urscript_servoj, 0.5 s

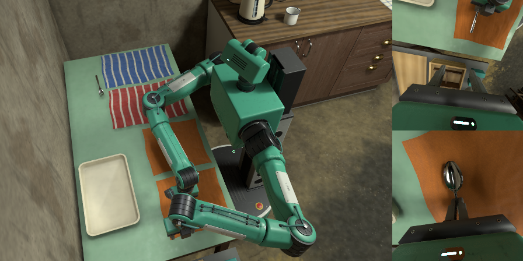R joints 92 -21 -96 79 -94 85 12, 424 282 819, 12 0 -99, -99 3 -12, 6. L joints 140 75 -119 104 107 -106 -62, 479 487 1043, 0 -2 -100, -100 0 0, 60. Torso joints 498. Base. Camera 577 858 2139, -20 -56 -80, -95 31 2
servoj([1.5986, -0.3684, -1.6742, 1.3701, -1.6470, 1.4815, 0.2076]) # right
rq_move(241) # right
servoj([2.4448, 1.3152, -2.0724, 1.8087, 1.8655, -1.8535, -1.0836]) # left
rq_move(116) # left
set_torso([0.498])
set_base([0.000, 0.000, 0.0000])

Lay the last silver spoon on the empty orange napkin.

servoj([1.5983, -0.3686, -1.6740, 1.3687, -1.6459, 1.4825, 0.2063]) # right
rq_move(224) # right
set_base([0.000, 0.000, 0.0001])
